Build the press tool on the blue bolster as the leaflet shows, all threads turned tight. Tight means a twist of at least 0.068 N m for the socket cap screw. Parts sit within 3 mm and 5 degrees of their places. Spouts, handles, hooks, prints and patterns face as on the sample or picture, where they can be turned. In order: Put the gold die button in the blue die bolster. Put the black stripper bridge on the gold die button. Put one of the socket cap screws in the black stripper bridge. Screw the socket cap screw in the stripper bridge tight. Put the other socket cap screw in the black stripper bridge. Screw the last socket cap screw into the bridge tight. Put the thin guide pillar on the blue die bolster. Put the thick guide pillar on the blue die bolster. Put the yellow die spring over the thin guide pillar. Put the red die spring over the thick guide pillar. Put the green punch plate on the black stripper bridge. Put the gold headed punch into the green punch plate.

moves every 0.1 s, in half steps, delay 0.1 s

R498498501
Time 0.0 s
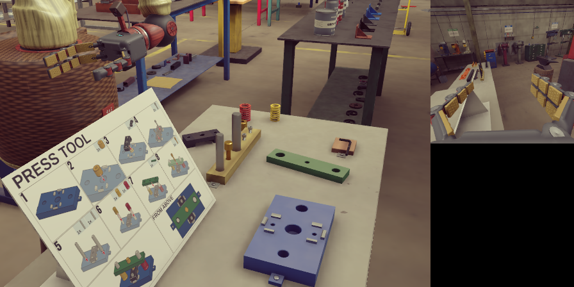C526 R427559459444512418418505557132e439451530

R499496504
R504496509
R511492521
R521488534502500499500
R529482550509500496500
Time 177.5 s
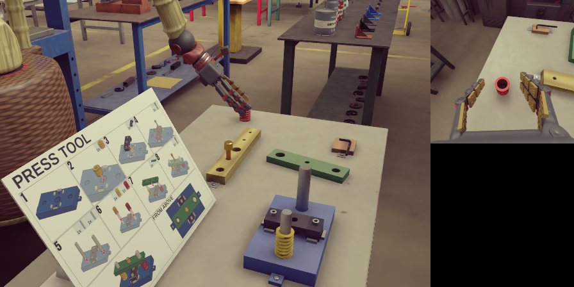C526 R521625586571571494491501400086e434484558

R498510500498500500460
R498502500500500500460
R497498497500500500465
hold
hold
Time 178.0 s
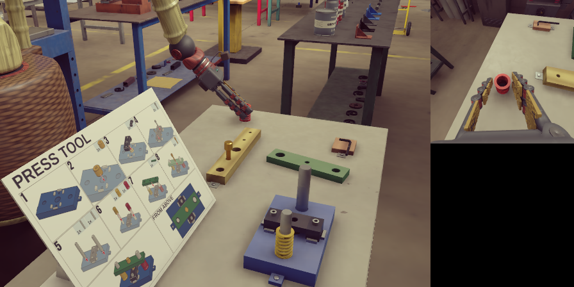C526 R521628586571570493491500400044e434487559

hold
R497490495
R498482489
R503468472502504500500
R506458450501508502500
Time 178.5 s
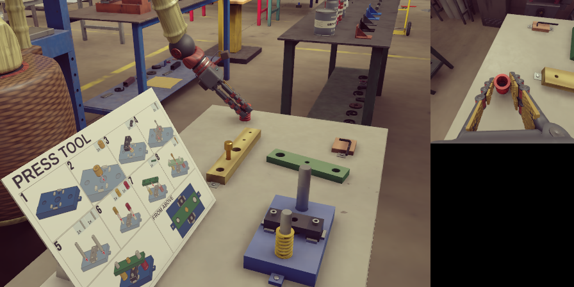C526 R521627585571570493491499400037e434485558

R510452424501510502500
R512454406501514502500
R514458397500516502500
R517462395500516502500
R515466393500514502500
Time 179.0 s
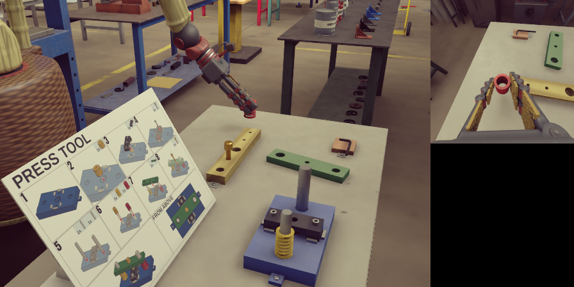C526 R524617565568572488481501402036e435474546

R516466391500514502500
R514466390500516500500
R515466393500516500500
R513468392498516500500
R515466393498516500500
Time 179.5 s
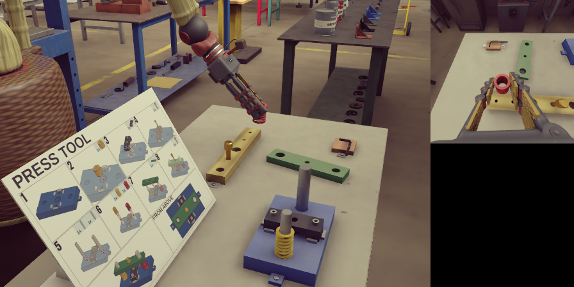C526 R529609537565574479469501405036e438466531

R515468393498516500500
R516468391500516500500
R514470390500516500500
R516468391498514500500
R515468393498514500500
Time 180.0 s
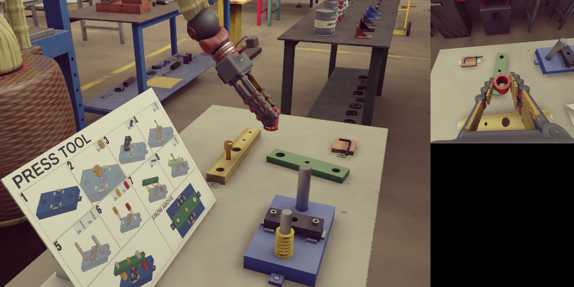C526 R534602508561574471456501410036e439461516

R513470392498516500500
R513470392499516498500
R516470391499516498500
R516472391497514497500
R516474391497514497500
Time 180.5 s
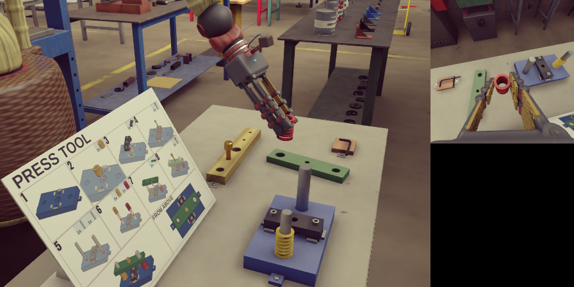C526 R538595479557573462444500417036e440457502

R513478392497516497500
R514480398499514498500
R510490416499512498500
R508498434499510498500
R501506461499506498500
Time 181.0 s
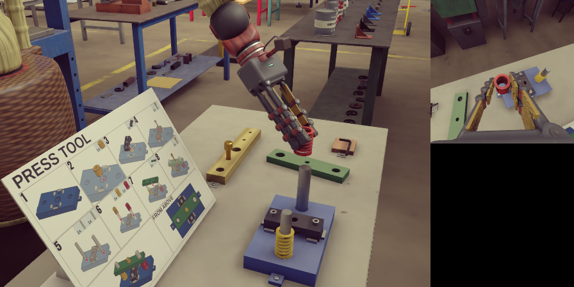C526 R543591452553572455435500424036e442458490

R498508483499502498500
R495510495
R496508499
R498504500
hold
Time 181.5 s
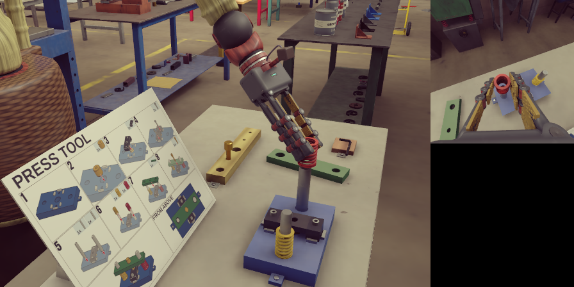C526 R544594447552571452432500426036e444461488

hold
R496496499
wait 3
R494498499
R494500501
R494504501498500500500
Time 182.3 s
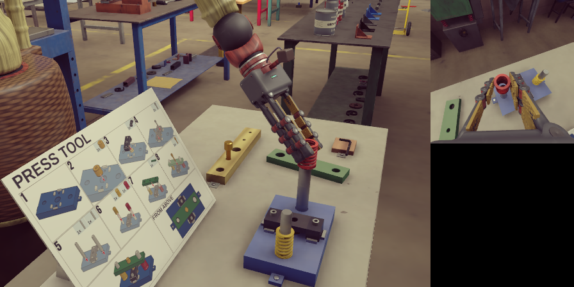C526 R544594447552571452433500426036e444462488

R494508501
R494510499
R496504499
hold
hold
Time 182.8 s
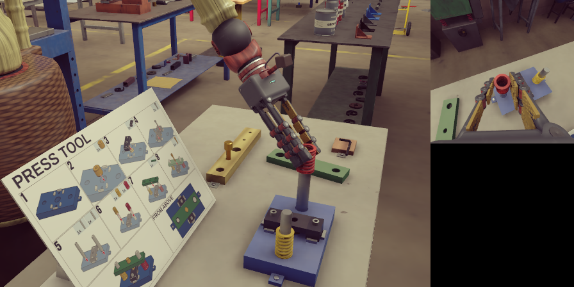C526 R543597447552570452432500426036e445463488

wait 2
R496502499
R496510499
R496520499
R496528499
R496536499
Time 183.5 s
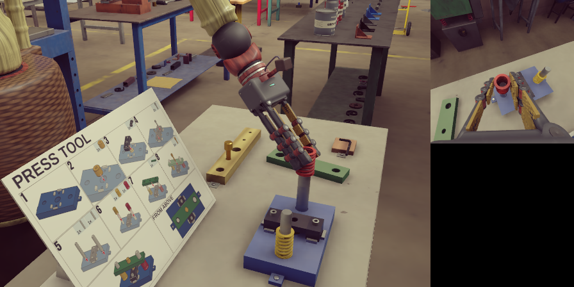C526 R543599447552570452433500426036e446465488

R496536499
R496534499
R496536499
R496536499
R496536499
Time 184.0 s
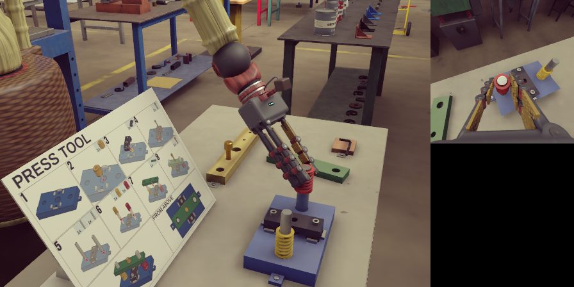C526 R543610447552570452432500426036e449474488

R496534499
R496532499
R496524499
R496516499
R496506499
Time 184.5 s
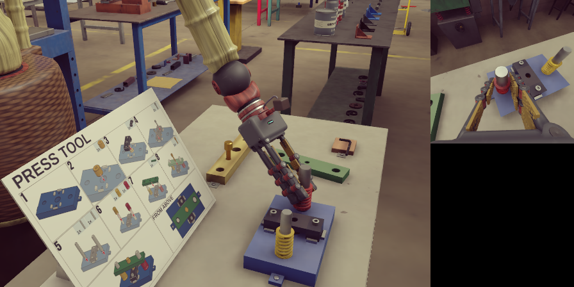C526 R543620447552570452432500426036e452482487

R496502501
hold
hold
R498500500501500502515
R500498498
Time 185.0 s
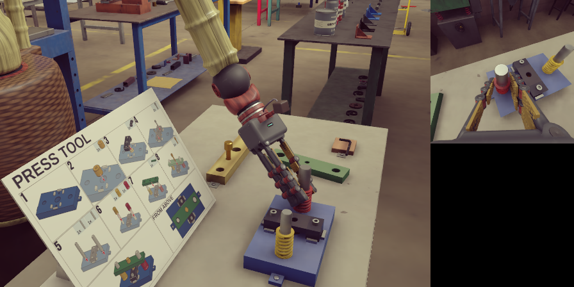C526 R543621447552570452432500426036e453483487

hold
R498496500500500498500
hold
hold
R497496497
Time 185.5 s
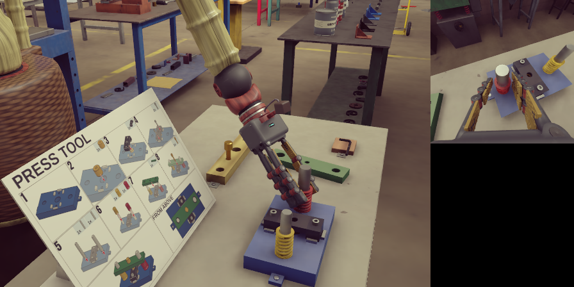C526 R544621447552571452432500426052e453482487

hold
hold
R498496500
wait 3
R493492502
R488486505
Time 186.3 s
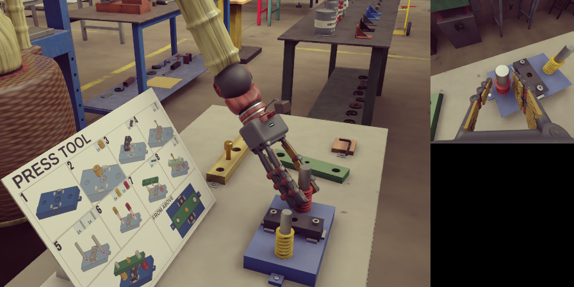C526 R544621447552571452432500426052e453482487

R483476512
R475466519500500500540
R472454524501500502540
R470446524503500503540
R476434521504498507540
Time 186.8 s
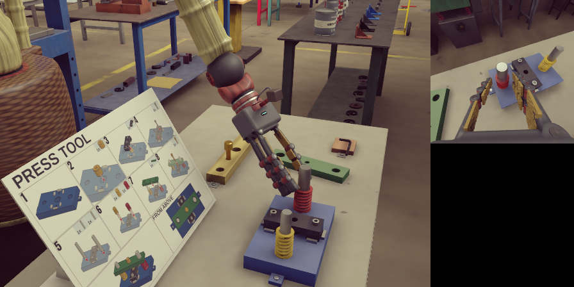C526 R539614451552571452432499426052e449475490

R481426518507498512540
R490418516511498515540
R497420520512498517533
R504430528512498517500
R510448537513498515500
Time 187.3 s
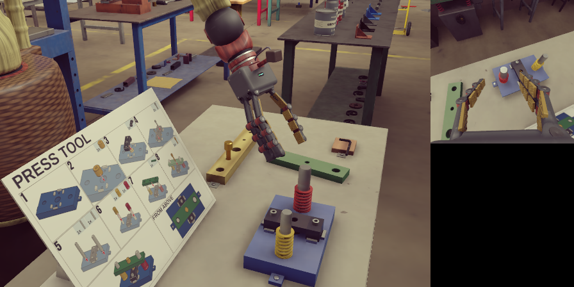C526 R535595457545579458434498425091e443456491

R519474550513496515500
R526498562514496518500
R530526571516496520500
R534546574516496520500
R534560574518494521500
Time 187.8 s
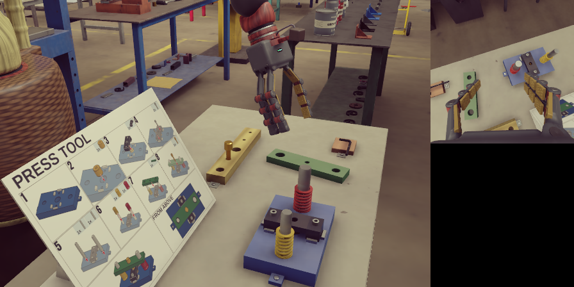C526 R541591471532589469436497423106e448451495

R532566571520494521500
R531572569520494519500
R529574567520496519500
R530576563520496519500
R529578560518494519500
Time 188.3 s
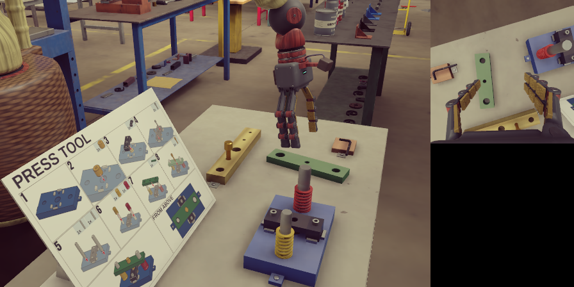C526 R551610490515598485440497420106e463471499

R523578551517494516500
R515570539516496512500
R509550521511498507500
R502532507505500503500
R498514500504500501500
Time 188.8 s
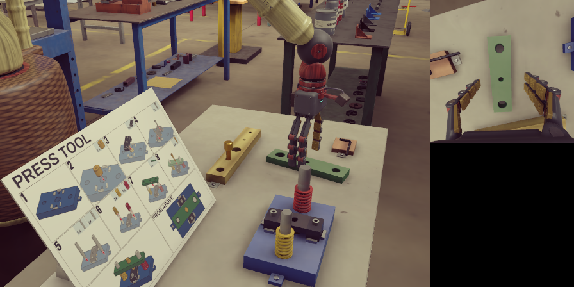C526 R557630503501600499444499417106e472496501

R497504497
hold
R496498499
hold
hold
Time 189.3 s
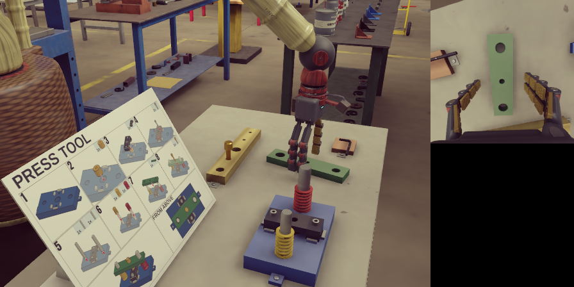C526 R557632503500600501444500417106e473499501

hold
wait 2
R499496498498500500460
R499498498498500500460
R499498498500500500460
R499498498
